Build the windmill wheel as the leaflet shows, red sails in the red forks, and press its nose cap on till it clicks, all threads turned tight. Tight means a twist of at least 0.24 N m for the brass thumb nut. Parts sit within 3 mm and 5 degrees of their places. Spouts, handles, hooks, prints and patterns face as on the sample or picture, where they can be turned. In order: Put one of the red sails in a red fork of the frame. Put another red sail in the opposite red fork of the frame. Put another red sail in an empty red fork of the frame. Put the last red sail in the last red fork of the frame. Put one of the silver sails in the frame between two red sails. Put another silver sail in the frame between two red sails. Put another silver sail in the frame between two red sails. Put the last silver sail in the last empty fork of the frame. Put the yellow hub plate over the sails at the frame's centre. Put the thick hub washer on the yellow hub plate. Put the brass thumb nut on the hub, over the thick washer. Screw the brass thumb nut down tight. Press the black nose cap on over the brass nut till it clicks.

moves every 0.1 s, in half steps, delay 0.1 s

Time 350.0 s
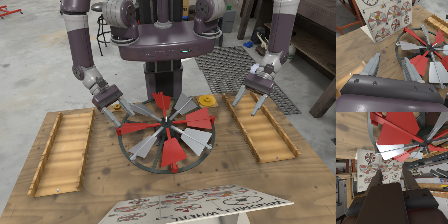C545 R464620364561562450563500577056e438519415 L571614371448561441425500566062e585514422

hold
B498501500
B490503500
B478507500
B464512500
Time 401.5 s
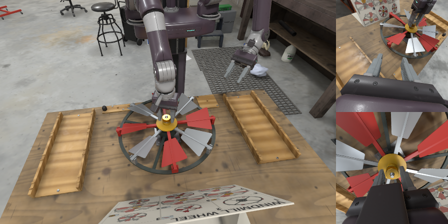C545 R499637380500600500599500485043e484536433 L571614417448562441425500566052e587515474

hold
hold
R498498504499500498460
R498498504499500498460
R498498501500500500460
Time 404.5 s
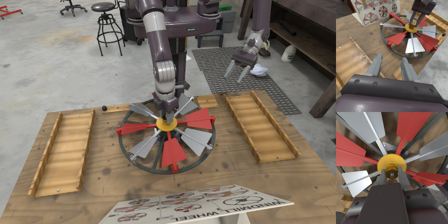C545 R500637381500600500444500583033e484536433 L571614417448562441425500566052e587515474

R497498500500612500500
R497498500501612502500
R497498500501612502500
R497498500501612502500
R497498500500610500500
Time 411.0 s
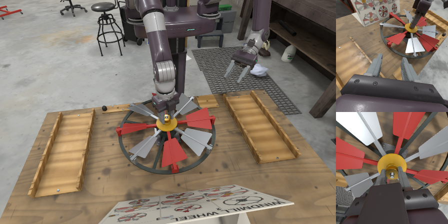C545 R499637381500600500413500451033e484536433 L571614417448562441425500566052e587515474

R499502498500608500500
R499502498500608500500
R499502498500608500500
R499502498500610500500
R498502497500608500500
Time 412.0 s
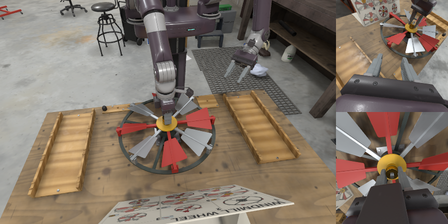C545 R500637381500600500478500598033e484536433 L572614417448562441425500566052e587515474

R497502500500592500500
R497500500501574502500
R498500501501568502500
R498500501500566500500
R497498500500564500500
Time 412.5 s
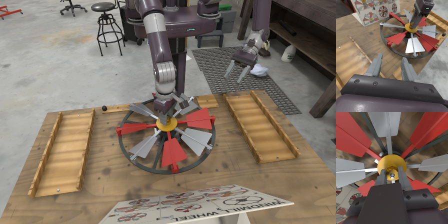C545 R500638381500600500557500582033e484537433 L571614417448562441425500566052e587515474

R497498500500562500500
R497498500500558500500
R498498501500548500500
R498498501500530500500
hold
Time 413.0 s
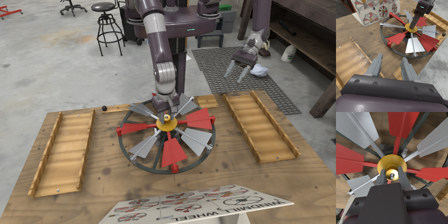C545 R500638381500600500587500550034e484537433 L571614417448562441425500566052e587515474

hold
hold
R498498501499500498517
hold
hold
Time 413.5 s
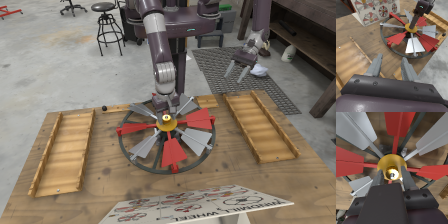C545 R500638380500600500589500545050e484537433 L571614417448562441425500566052e587515474

hold
R497494502
R497488502
R497476502
R497464505
R483462511496500495500
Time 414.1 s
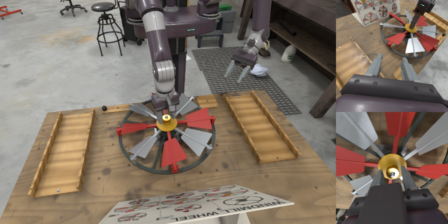C545 R499636381500600500589500545050e484535433 L571614417448562441425500566052e587515474

R462470520490500487500
R441480529485498478500
R426490539480498472500
R414494543477498467500
R408494545477500467500e409474534
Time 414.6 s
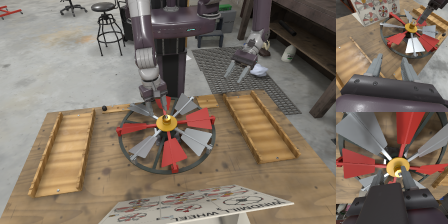C545 R489629386514598490588492546050e473521438 L571614417448562441425500566052e587515474

R408494542475500469500
R410494541473498470500
R407492541472498474500
R404494546472500481500
R401496546471502490500
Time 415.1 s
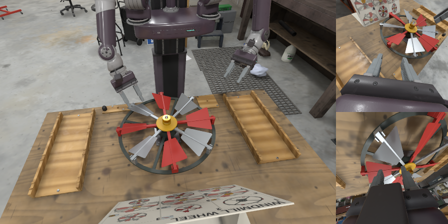C545 R465628398539587469585479549050e450519451 L571614417448562441425500566052e586515475

R399496547472504497500
R399500547471506502500
R401510546471506502500
R404526543473506504500
R410544541475506504500
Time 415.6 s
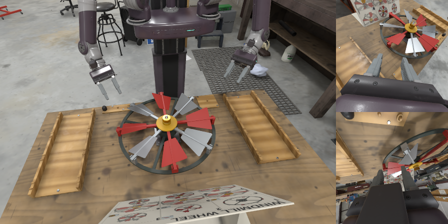C545 R439628410541574447586488550050e433524466 L571614417448562441425500566052e586516475

R422556537480504503500
R434560532481504502500
R455556523487502503500
R477550513494502502500
R492540506
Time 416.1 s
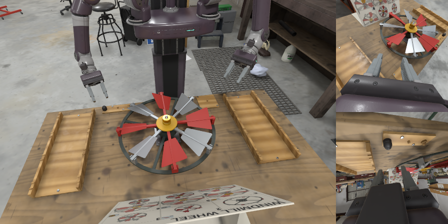C545 R420641418538563432588499548050e419541474 L571614417448562441425500566052e586516474

R500528503
R501516502
R501506502498500501500
hold
hold
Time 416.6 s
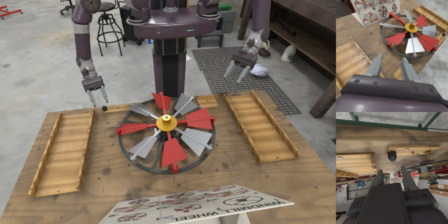C545 R419648418537563432588500547050e417548473 L571614417448562441425500566052e586516474

hold
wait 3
R504496502
hold
R501498502
hold
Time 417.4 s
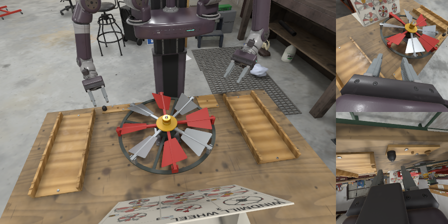C545 R419648418537563431588500547050e418547473 L571614417448562441425500566052e586516474

hold
R501504504500500500492
R503514508
R506526511
R506534511500500500494
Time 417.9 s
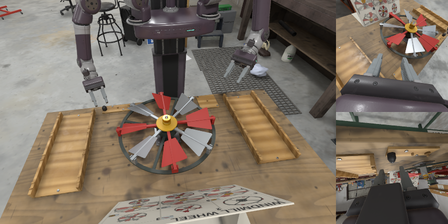C545 R419650419537563432588500548042e417549473 L571614417448562441425500566052e586516474

R503534508
R501528504
R502518503
R501510502
hold
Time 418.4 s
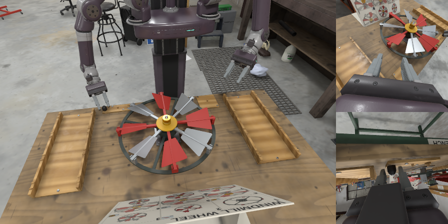C545 R420658420537563432588500548036e416556473 L571614417448562441425500566052e586516474

hold
R500498503500500500464
hold
hold
hold
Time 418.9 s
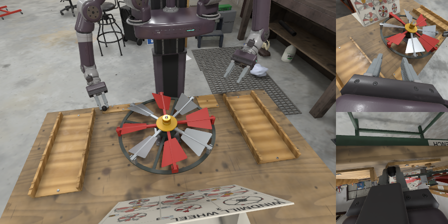C545 R420658420537563432588500548023e416557473 L571614417448562441425500566052e586516474

hold
R501492502
R501484502
R502464503
R502444503
R507424499
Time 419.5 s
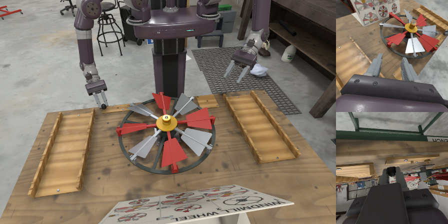C545 R420654420537563432588500547023e417553473 L571614417448562441425500566052e586516474

R516412495500498500500
R540416483500494500500
R563428470500490500500
R583438460500488500500
R592442455499488498500
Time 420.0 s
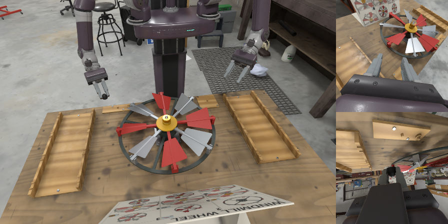C545 R429634415539564434586501551023e424535473 L571614417448562441425500566052e586516474

R595446455500488497500
R595452455499488498500
R599464454499488498500
R602478452499486498500e557492475
R604488450499486498500e556504474 Le500502500
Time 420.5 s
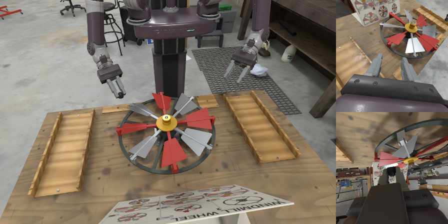C545 R454623403545564438581500559023e440524466 L571614417448562441425500566052e586516475

R604494450499486498500e554510472 Le502500499
R605496449499486498500
R607498451499488498500
R605498452499488498500
R602498455499488498500
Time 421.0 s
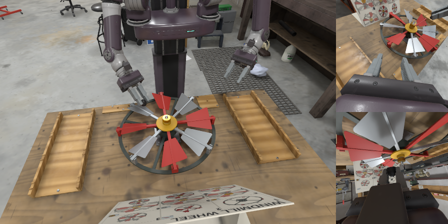C545 R480623390552564444573500568023e454526459 L571614417448562441425500566052e586515475

R592498458499488498500
R580498462499490498500
R560500473499492498500
R538504483
R518506493499498498500
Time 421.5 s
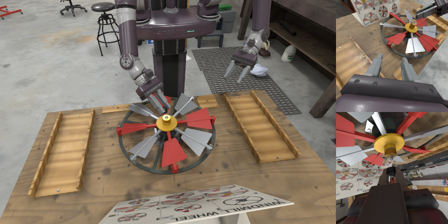C545 R500623380557564448567500574023e464530451 L571614417448562441425500566052e586515475

R506506498
R500506500
R498504501
hold
hold
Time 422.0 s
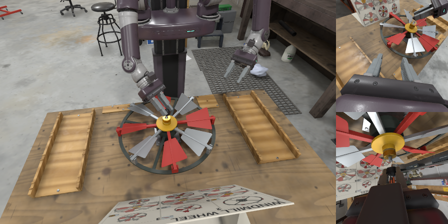C545 R501625379558563449567500575023e466533450 L571614417448562441425500566052e586515475

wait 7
R495500507
R493502511
R493504511
R495506507
R497510502
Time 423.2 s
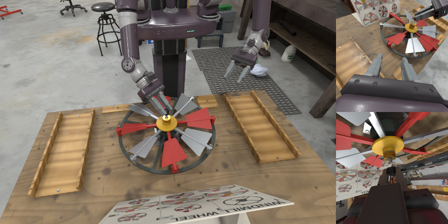C545 R501626380558563449567500575023e465533450 L571614417448562441425500566052e586515475

R498510501
R501510502
R500510503
R500510503
R498510501
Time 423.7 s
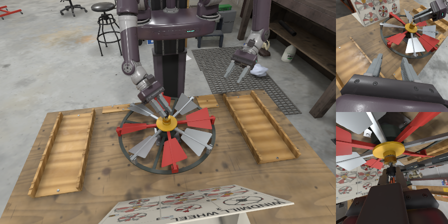C545 R500629380558563449566500575023e465535450 L571614417448562441425500566052e586515475

R500514503
R497518502
R497510502
R495508504
hold
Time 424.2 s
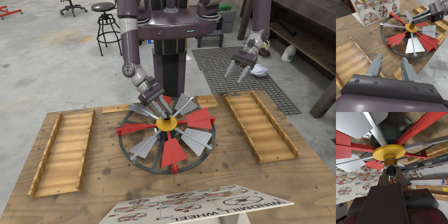C545 R501631380559562448566500575023e465537449 L571614417448562441425500566052e586516475

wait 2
R495510504
R495512504
R495516504
R497520502
R497522502
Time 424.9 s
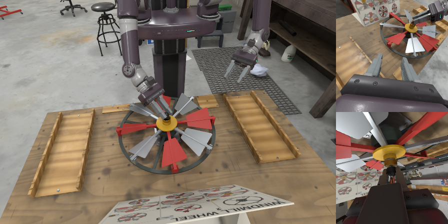C545 R501631380559562448566500575023e465538449 L571614417448562441425500566052e586516474

R495522504
hold
hold
R495520504
R495516504
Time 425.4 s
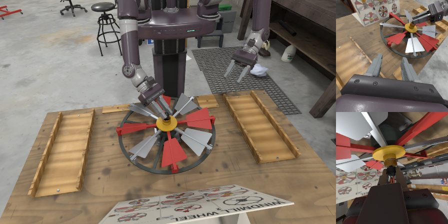C545 R501631380559561448566500575023e465539449 L572614417448561441425500566052e586516474

R495510504
R495504504
R495500504
R495498504
hold
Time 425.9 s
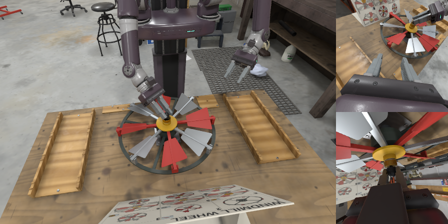C545 R501631380559562448566500575023e465538449 L571615417448562441425500566052e586516474

hold
R495498504500500500517
hold
hold
hold
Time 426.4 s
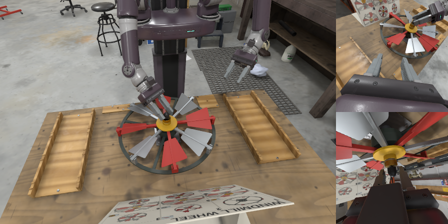C545 R500631380559563448566500575040e465537449 L571614417448562441425500566052e586515475

R500496503
R498490504
R493482508
R487472513
R478458520500500500520
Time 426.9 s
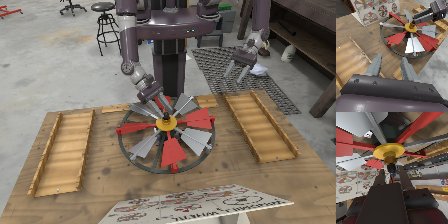C545 R499629381558563448566500575040e464536450 L571614417448562441425500566052e586515475

R468444528
R460434537
R456432541
R454430542
R454432542
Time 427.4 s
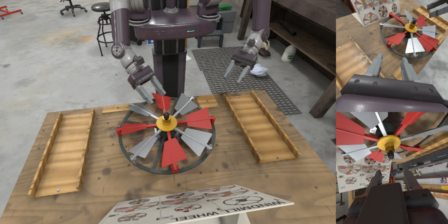C545 R490614389558563448567500575060e460522458 L571614417448562441425500566052e586515475

R462444536
R475462523
R487480513
hold
hold
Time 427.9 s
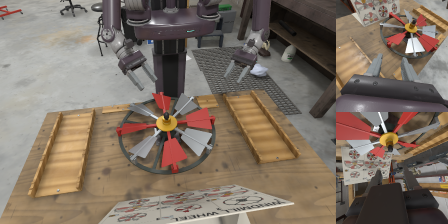C545 R483603395558563448567500575060e456511466 L571614417448562441425500566052e586516475

R498498501
hold
hold
R500498503
hold
